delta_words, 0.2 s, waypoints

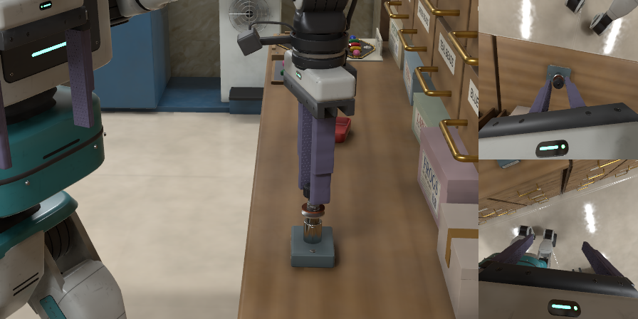R -227 337 847, 0 100 0, -49 0 -87, 128. L 91 442 924, -1 100 0, -25 0 97, 36. Camera 1400, 0 40 92, 100 1 0

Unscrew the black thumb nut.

R right 0 L right 0 cw 27
